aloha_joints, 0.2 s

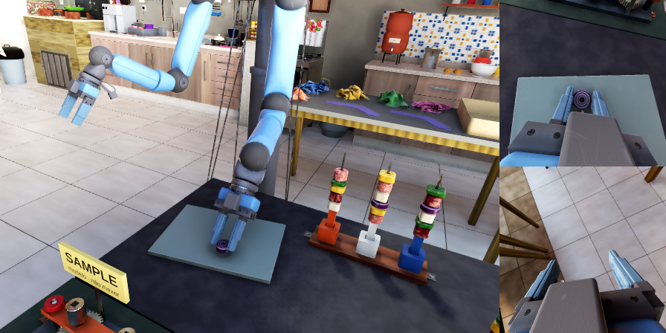R joints 0 17 99 0 -81 0, 651 -215 188, 58 0 -82, 0 -100 0, 94. L joints 29 14 75 12 -50 -19, 603 465 43, 62 16 -77, 26 -97 0, 35. Torso joints 698. Base. Camera 1034 890 536, -69 -58 -43, -66 75 6
[0.505, 0.242, 1.304, 0.205, -0.875, -0.325, 0.37, 0.000, 0.293, 1.730, 0.003, -1.408, 0.002, 1.00, 0.698, 0.000, 0.000, 0.000]

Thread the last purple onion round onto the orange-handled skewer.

[0.523, 0.221, 1.455, 0.199, -1.006, -0.313, 0.34, 0.001, 0.292, 1.731, 0.003, -1.409, 0.002, 1.00, 0.698, 0.000, 0.000, 0.000]
